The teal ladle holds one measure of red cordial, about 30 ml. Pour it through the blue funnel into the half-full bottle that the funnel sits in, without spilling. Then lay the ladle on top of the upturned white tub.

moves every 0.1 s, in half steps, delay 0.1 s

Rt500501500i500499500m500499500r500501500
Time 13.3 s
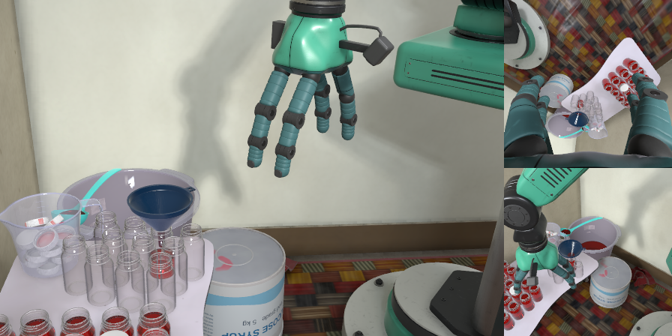C524 R518559403500600500439500421126t518426647i518574647m482574647r482426647e560452447

Rt500501499i500497500m500497500r500503500
Rt500512504i500482505m500482505r500518505
Rt500514504i500482505m500482505r500518505
Rt500514503i500481504m500481504r500519504
Rt500508501i500481502m500481502r500513501
Rt500506500i500481501m500481501r500509500
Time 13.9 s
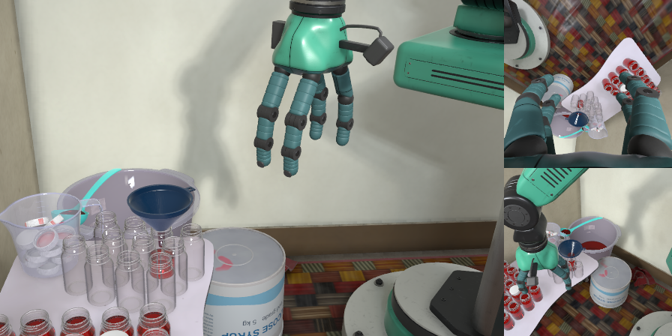C524 R518559403500600500439500421100t518440650i518556651m482556651r482444651e560452447

R500500500t500507499i500481500m500481500r500508499
Rt500508499i500481499m500481499r500507499
Rt500510499i500482498m500482498r500507499
Rt500512498i500482497m500482497r500507499
Rt500512497i500482496m500482496r500507498
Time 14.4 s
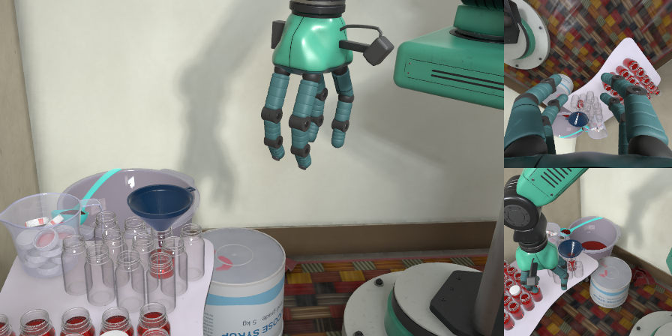C524 R518559403500600500439500420055t518454649i518525651m482525651r482458650e560452447

Ri500483495m500483495r500506498
Ri500483494m500483494r500505498
R496502501i500486494m500486494r500505498
R483508505497504503500i500490494m500490494
R464516514495508507500i500493495m500493495
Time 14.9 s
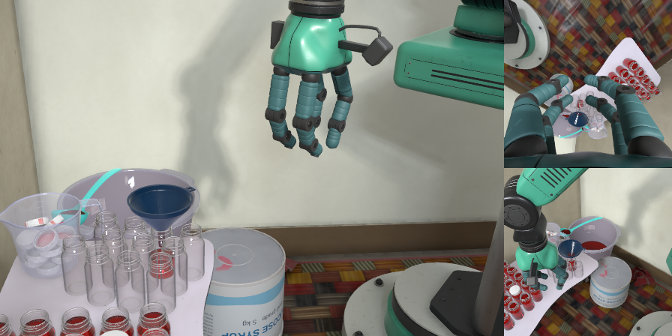C524 R518559403500600500439500421021t518464647i518501643m482501643r482467647e559452447

R440528526493512510500i500495495m500495495
R419536534490516512500i500496495m500496495
R409540540488520517500i500496495m500496495
R408540547487520518500i500497495m500497495
R409538552488520517500i500498497m500498497
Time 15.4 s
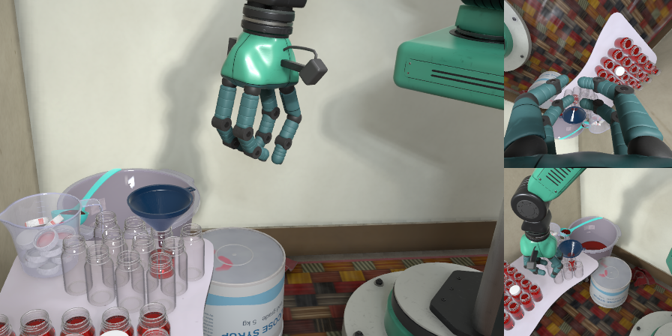C524 R499568410489599492430487430013t518464646i518493635m482493635r482468647e551456451

R411538557489518518500
R413536562488520519500
R415536565488520519500
R417534569489520518500
R421534571489518518500
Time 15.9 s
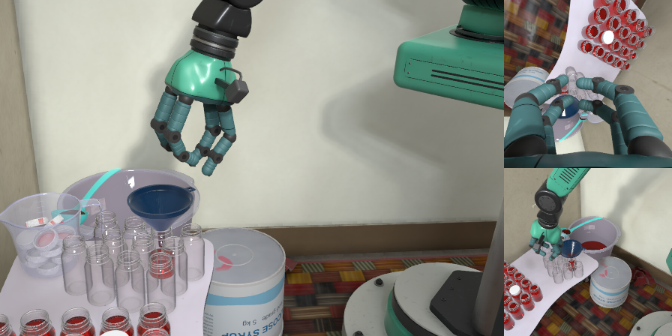C524 R476577425472595486422469445012t518464646i518492633m482492633r482468647e540461459

R423530576491518519500
R426532579491518519500
R432530582491518519500
R431530588491520519500
R437528591491518519500
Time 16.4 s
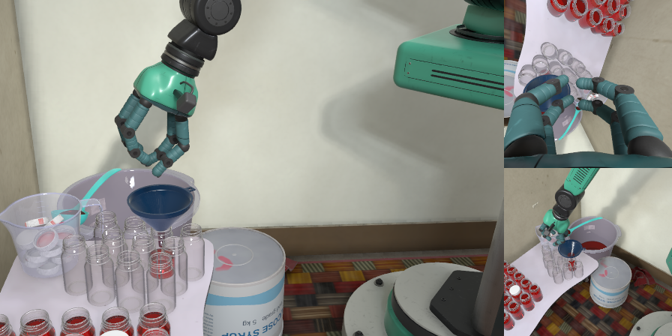C524 R459584443457589484421454460012t518464646i518492633m482492633r482468647e529469470

R438526592491518519500
R445528597491518519500
R448526597492518521500
R452526599492518521500
R456528600492518521500
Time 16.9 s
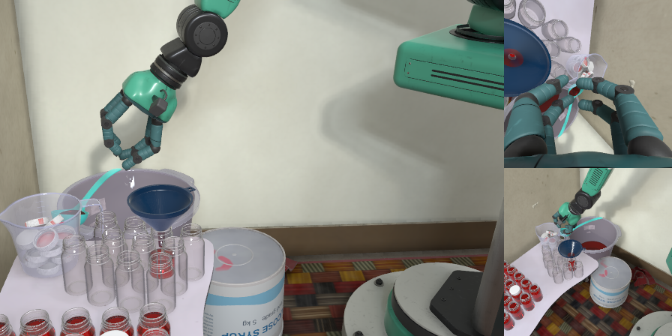C524 R442592469438577485426436478012t518464646i518492633m482492633r482468647e521478484

R462528603492518521500
R466528602492518521500
R472530605492518521500
R476534607492518521500
R482534607493518522500
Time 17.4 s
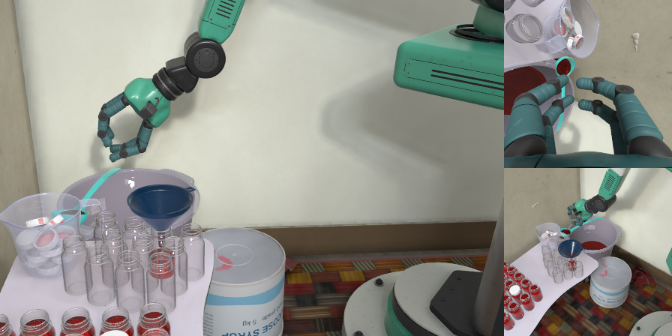C524 R433598493425565490435424493012t518464646i518492633m482492633r482469647e515489500

R485536604495518521500
R490542604495518521500
R493546604495516521500
R499554599495516521500
R501562592495514518500
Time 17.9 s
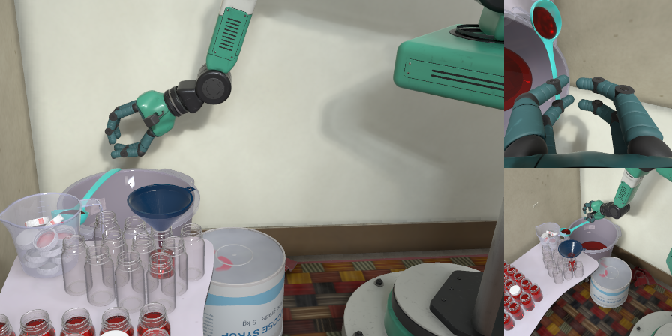C524 R429608523412548500452413507012t518464646i518492633m482492633r482469647e513506516

R504576581497512517500
R504582570497512514500
R504580545498508510500
R502568526500504506500
R502550511500502503500
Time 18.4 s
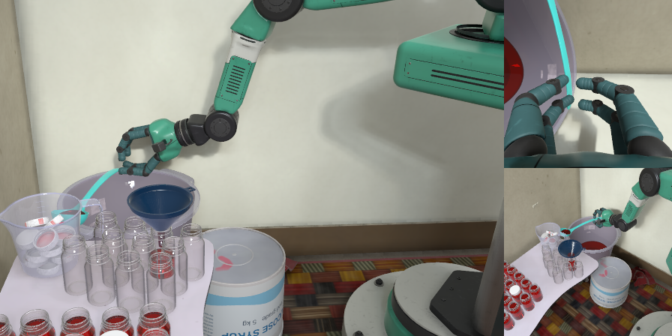C524 R430627540408537507464408513012t518464646i518492633m482492633r482469647e516532527

R500530503
R500516500
R499510499
hold
hold
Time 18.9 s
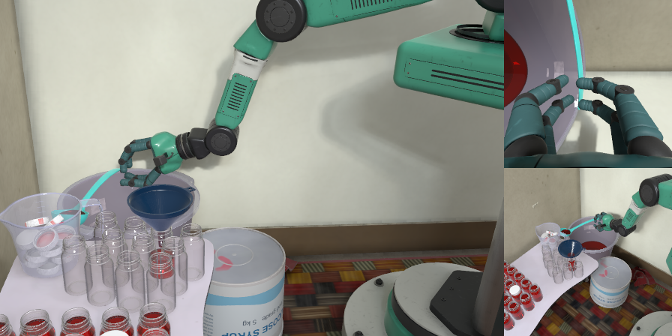C524 R430634541407537508464408514012t518464646i518492633m482492633r482469647e518541527

hold
R490506501
R476510503
R463514504
R456512503
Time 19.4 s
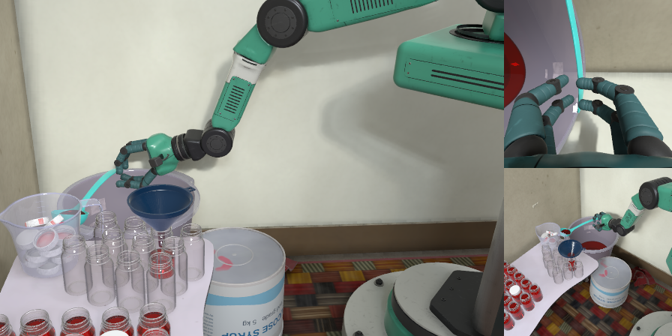C524 R428635541407537508464408514012t518464646i518492633m482492633r482469647e518544527

R462510503
R467506503
R479502503
R489502502
hold
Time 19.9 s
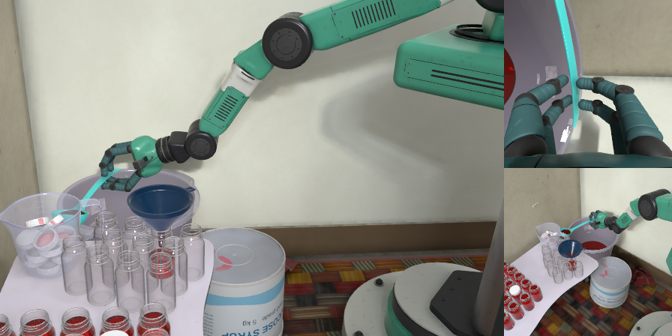C524 R419637542407537508464408514012t518464646i518492633m482492633r482469647e521554525

hold
R500500500
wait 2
Rt500504501r500502501
Rt500503502
Rt500503502r500503501
Rt500505501r500504500
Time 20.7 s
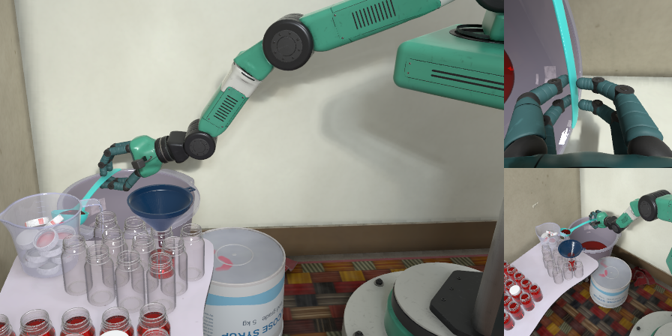C524 R418637542407537508464408514009t518467647i518492633m482492633r482470648e522555525

Rt500507500r500504500
Rt500507500r500504500
Rt500507500r500504500
Rt500507500r500504500
Rt500507499r500505500
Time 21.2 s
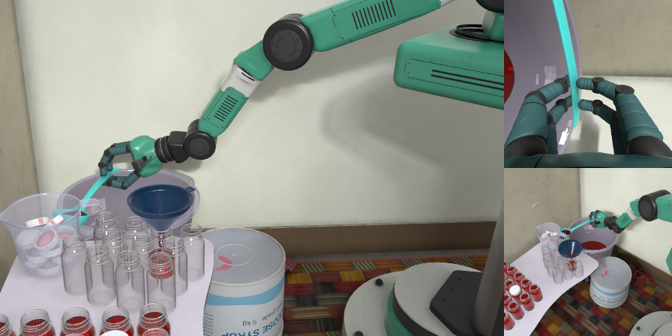C524 R418637542407537508464408514001t518475648i518492633m482492633r482475648e522555525

Rt500508499r500505500
Rt500509498i500499499r500505499
Ri500498498m500498499r500506499
Ri500496497m500497498
Rm500495497
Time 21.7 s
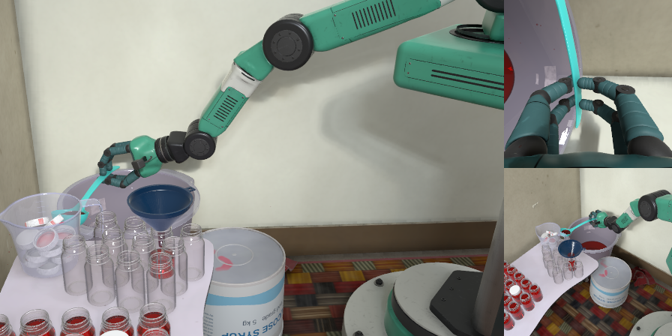C524 R418637542407537508464408514000t518480649i518494634m482493634r482479648e522555525

R500496500501500501500m500496498
R500486500506500500500
R503470500513500499500
R507440502523500498500
R513416502530500497500
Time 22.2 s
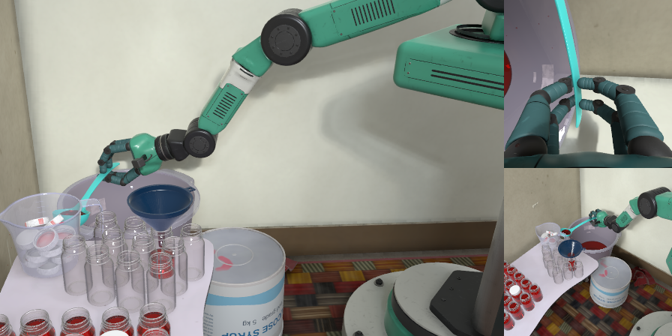C524 R418634542407536510464407509000t518480649i518493634m482493634r482479648e520550525

R515396502531500496500
R520392501530500497500
R520390501524500497500
R518390499517498498500
R517388498510494499500
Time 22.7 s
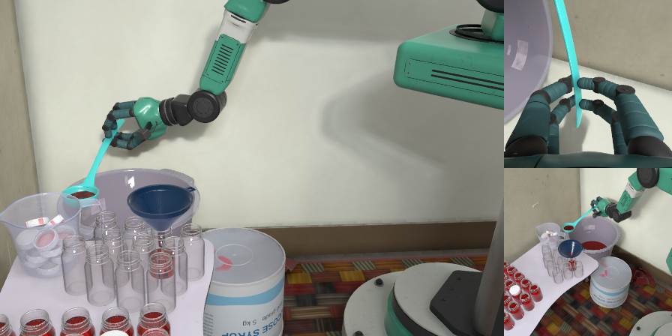C524 R423610543408535519462409485000t518480649i518493634m482493634r482479648e514520523

R520392492503490500500
R525400477500484500500
R534410457500482500500
R546432438500480500500
R558458424499482501500
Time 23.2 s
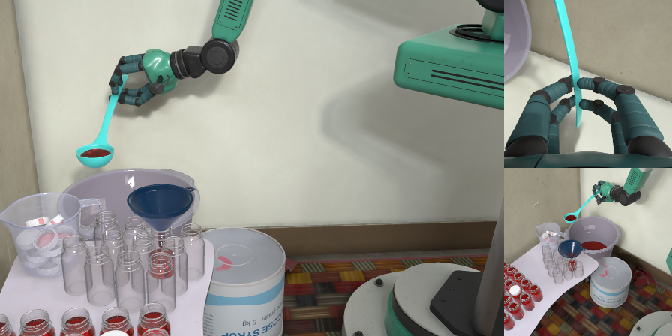C524 R429583538407535511463410477000t518480649i518493633m482493634r482479648e517492524

R568484423499484501500
R571500426500488500500
R566512436499490499500
R562516446500492500500
R553516460499494501500
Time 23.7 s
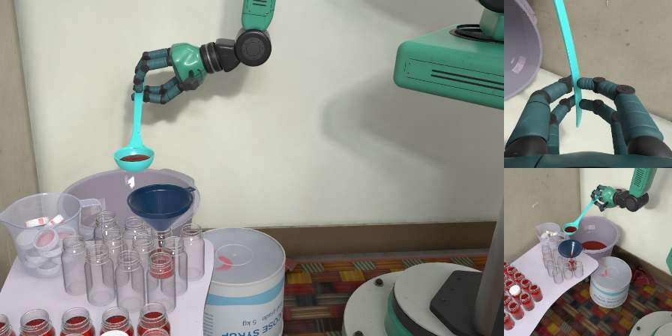C524 R445578520406535500466410473000t518480649i518493633m482493634r482479648e519482517

R542514472
R529510481
R519508488500498500500
R509504495
hold
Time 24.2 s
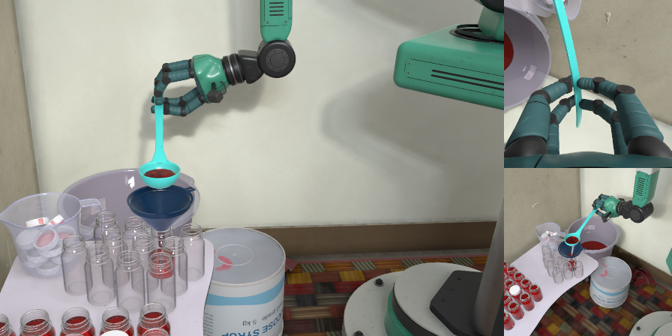C524 R455581512406534497468410472000t518480649i518493633m482493634r482479648e518484514

hold
R500500500499500499500
hold
hold
hold
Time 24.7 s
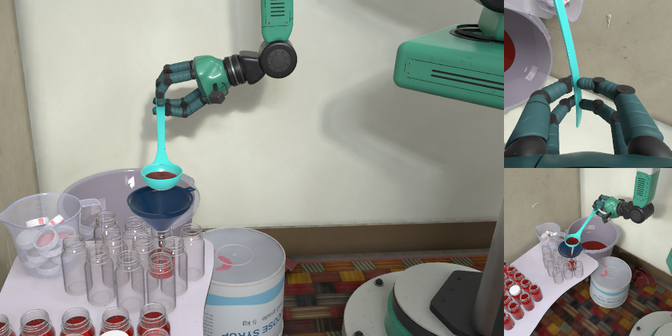C524 R456582512406535496467410472000t518480649i518493633m482493634r482479648e518484514

hold
hold
hold
hold
hold
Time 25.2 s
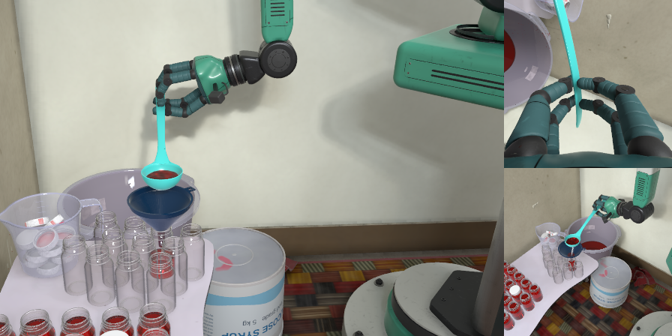C524 R456582512406535496467410472000t518480649i518493633m482493634r482479648e518484514

hold
hold
hold
hold
hold
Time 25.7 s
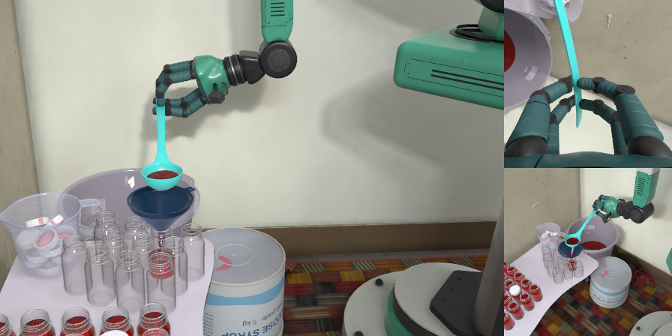C524 R456582512406535496467410472000t518480649i518493633m482493634r482480648e518484514

hold
hold
hold
hold
hold
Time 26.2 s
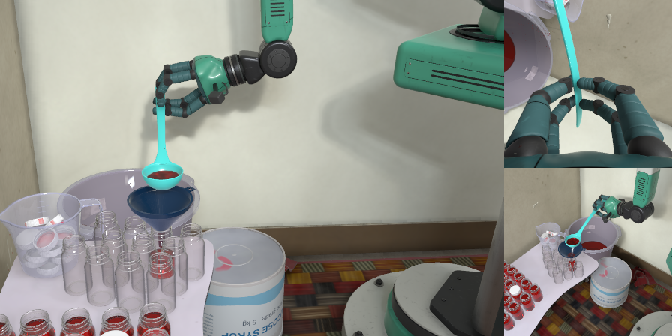C524 R456582512406535496467410472000t518480649i518493633m482493634r482480648e518484514

hold
R500492497503500500500
R502484493510500502500
R502472485518500505500
R504466480524502505500
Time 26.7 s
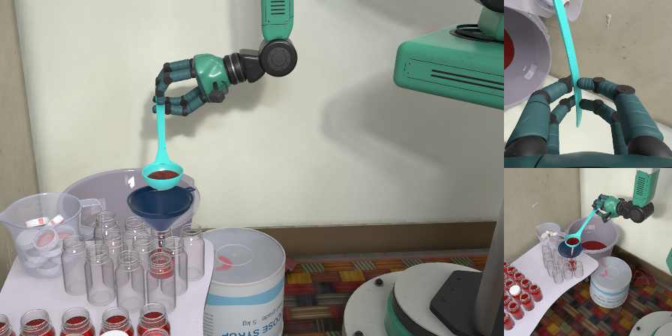C524 R456580512406535497468410469000t518480649i518493633m482493634r482479648e518483513

R505462470531502507500
R507460466535502508500
R507464463534502507500
R504466463532502506500
R504470463530500505500
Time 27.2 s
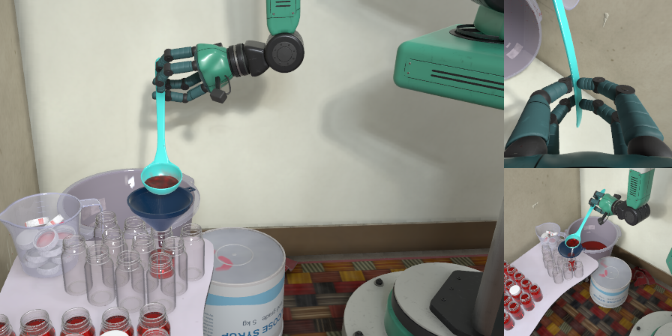C524 R457572506404529506472419449000t518480649i518493633m482493634r482479648e519478500

R504474463527500505500
R504476463525500504500
R506476462525500504500
R507478461525500504500
R506480459525500504500
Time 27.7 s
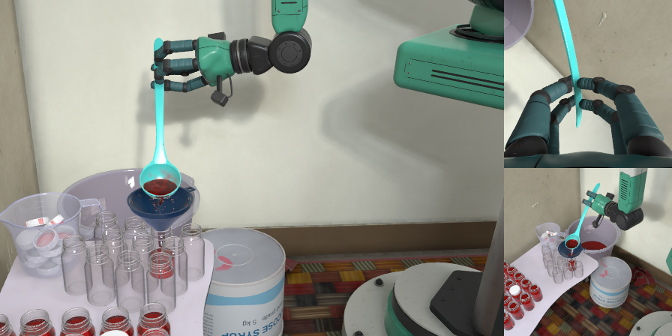C524 R458564496403522513475435428000t518480649i518493633m482493634r482479648e522474488

R506480456525500504500
R506480454525500504500
R506482454525500504500
R505484452525502504500
R506486451528502504500
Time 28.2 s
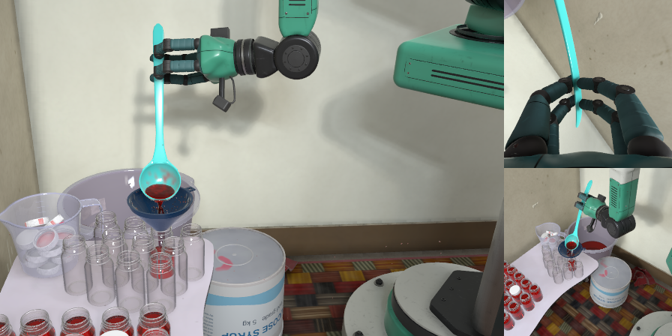C524 R460558485403515518477452415000t518480649i518493633m482493634r482479648e525474475

R506488448528500504500
R509490448528500504500
R508492447525500504500
R506494445525500504500
R506496448528500504500
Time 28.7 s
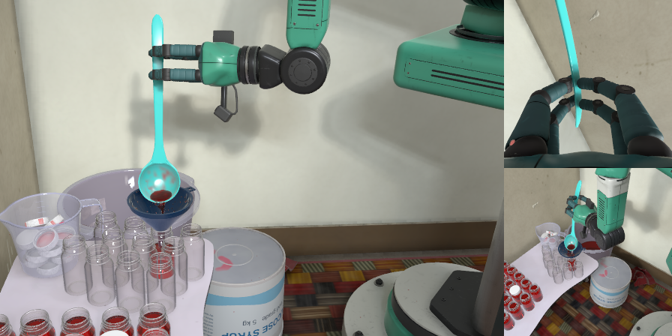C524 R462555471402507521478473406000t518480649i518493633m482493634r482479648e530476462

R508498447528500504500
R508502444528500504500
R507506439531500504500
R508508438532500506500
R508512435534500504500i500498499
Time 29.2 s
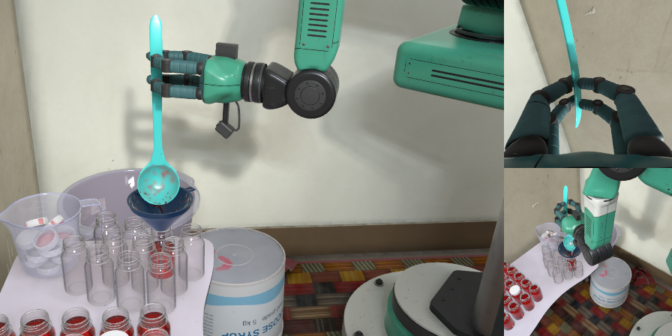C524 R463555459402499522478494403000t518480649i518493633m482493634r482479648e534481450

R510518431537500504500
R510522434537498504500
R509524440535498506500i500497498
R506520454528500504500
R504516469518500502500
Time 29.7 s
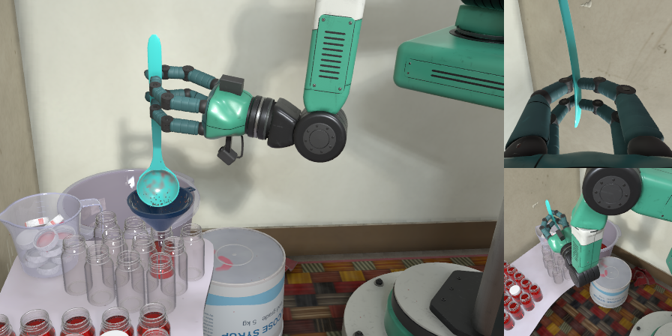C524 R466559442403489519479524405000t518481649i518494633m482493634r482479648e538493438

R503508486
R502502496503498500500
R500500500
hold
hold
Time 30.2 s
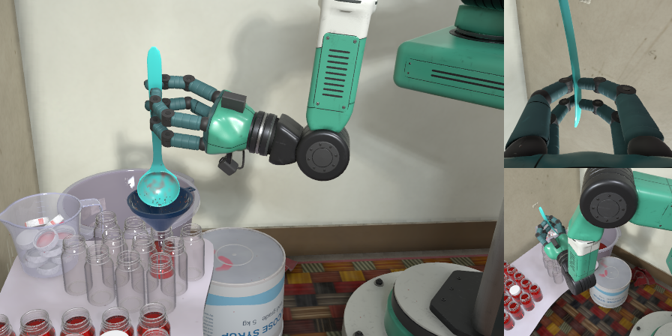C524 R466561436403485517478534409000t518481649i518494633m482493634r482479648e539496436

R500492511494502500500
R499482523487502501500
R501470540476502500500
R501466554467504503500
R503464565462504503500
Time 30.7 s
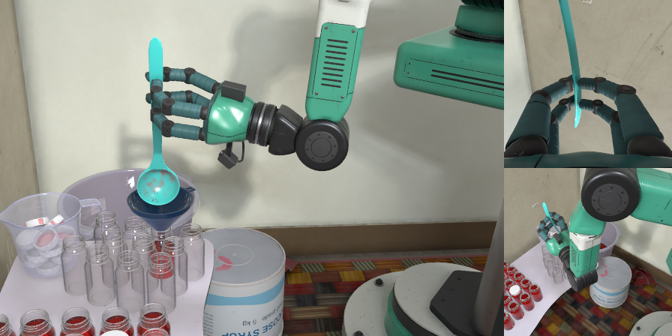C524 R466558441403487520477526406000t518481649i518494633m482493634r482479648e538492438

R504468570460504501500
R507472572460504501500
R507478572462506503500
R508486574462504503500
R510490575460504501500
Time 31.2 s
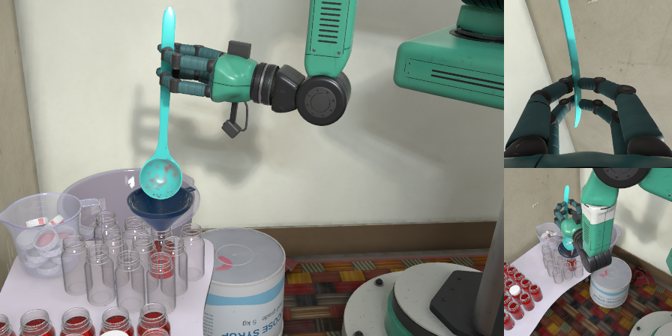C524 R468551457404492526474496403000t518481649i518494633m482493634r482479648e536480447

R511498577460504501500
R513502576462504500500
R515508578460504501500
R517514577462504503500
R517520574462506503500
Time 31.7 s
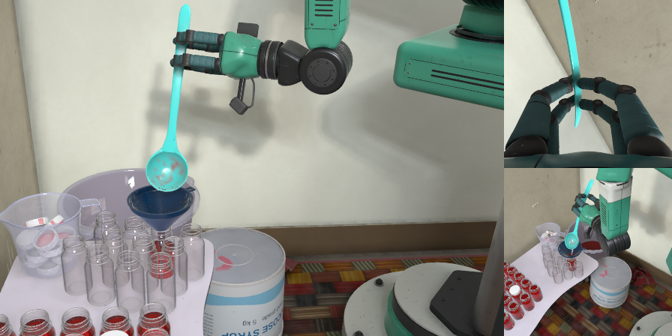C524 R471551478405502530471460413000t518481649i518494633m482493634r482479648e532474460

R517526574460504501500
R520530574460504501500
R521536573462504500500
R523540569462504503500
R523544569460504501500
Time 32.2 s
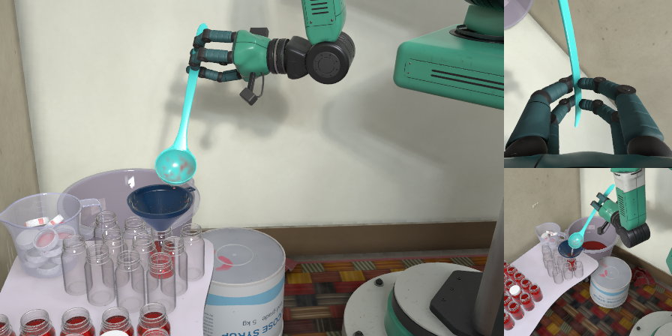C524 R475557495406511532469435431000t518481649i518494633m482493634r482479648e524476474

R524550567460504501500
R527554565460504501500
R529562561460504501500
R528562556462504503500
R529568555462504503500
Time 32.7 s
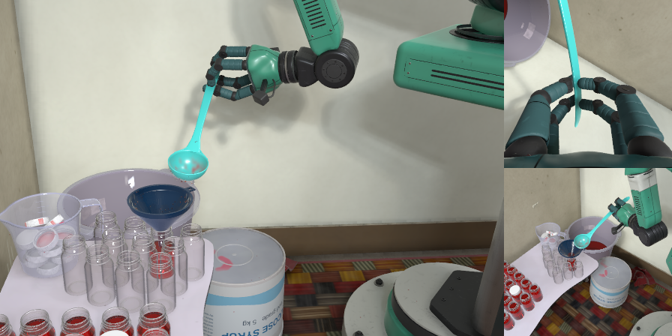C524 R483571514407521529468413461000t518481649i518494633m482493634r482479648e516486493

R530572554460504501500
R532576549460502501500
R532580547460502501500
R535586544460504501500
R537588540460504501500
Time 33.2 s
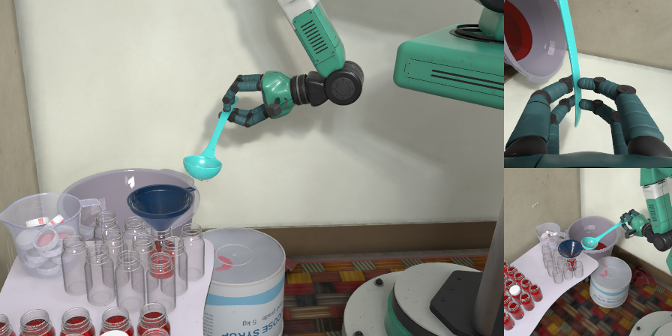C524 R490590527407529523469405494000t518481649i518494633m482493634r482479648e513506519

R540592537463502501500
R541598538467502500500
R542598537479502501500
R541598538487500501500
R536602533494500500500
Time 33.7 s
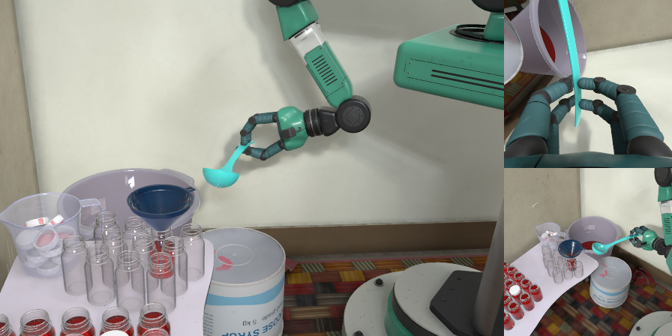C524 R500614536407533517471407523000t518481649i518494633m482493634r482479648e522530544

R526604525
R516606515
R508602509
R503582503
R501558501
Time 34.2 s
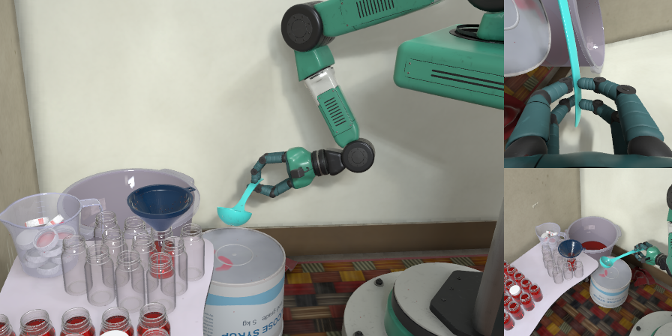C524 R506638542407533516471408525000t518481649i518494633m482493634r482479648e534553553

R500528500
R500510500
R500500500
hold
hold
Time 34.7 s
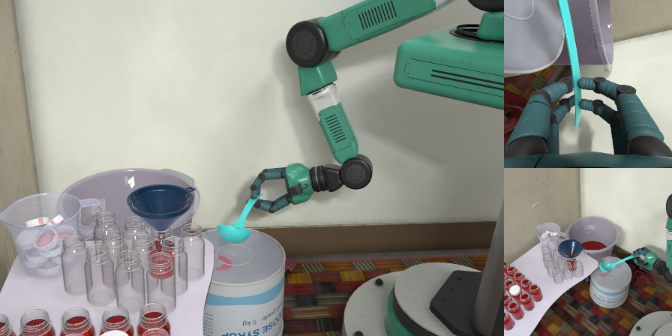C524 R506648542407534516471408525000t518481649i518494633m482493634r482479648e537560551

R500518500500500497500
R500538500499498496500
R499556499499498496500
R500560500
R501554499500500497500
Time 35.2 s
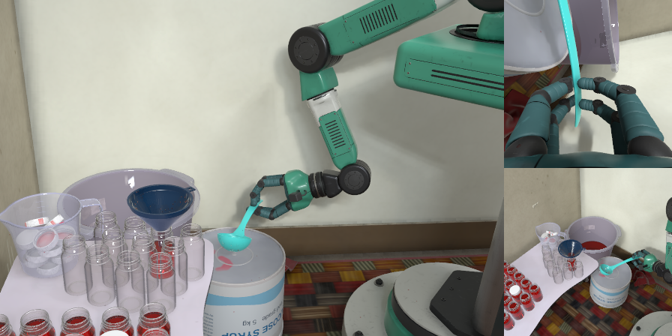C524 R506655542408536515469408525000t518481649i518494633m482493634r482479648e538563551

R500538500
R500524500
R500514500
R500506500
hold
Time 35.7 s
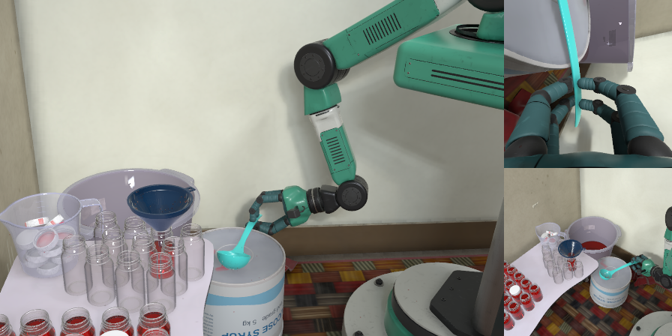C524 R506664542408536515468409525000t518481649i518494633m482493634r482479648e542570548

hold
hold
hold
hold
hold
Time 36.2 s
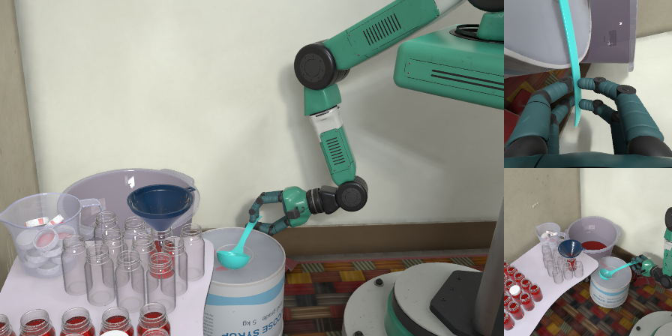C524 R506664542408537515468409525000t518481649i518494633m482493634r482479648e542571548

hold
hold
hold
Rt500504498i500502503m500502502r500506498
Rt500491498i500540515m500541514r500494498
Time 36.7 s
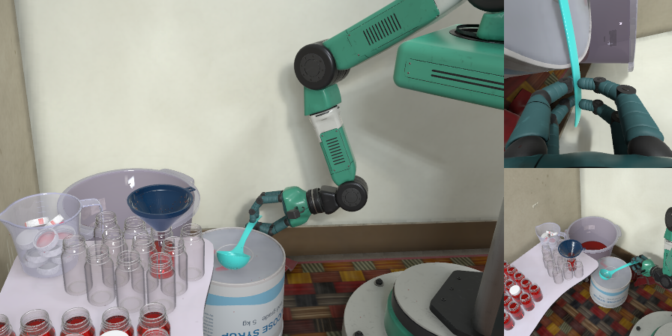C524 R506664542408537515468409525000t518481649i518494633m482493634r482479648e542571548

Rt500478497i500559513m500558512r500481497
Ri500550508m500551507r500479498
Rt500489500i500518500m500519500r500487500
Ri500497499m500499499
Rm500492500r500500501
